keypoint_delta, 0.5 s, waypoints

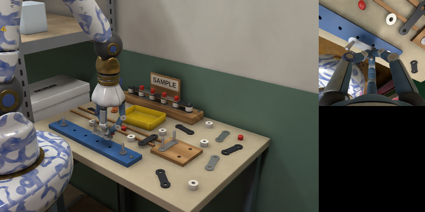R -146 463 886, -6 100 4, 74 7 -66, 2, tips 0 -9 146, 8 4 146, -8 5 146. Base. Camera 536, 0 40 92, 100 0 0

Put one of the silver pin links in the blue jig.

R502514502485499510510502486t500521487i475487481m526483478 B500500500
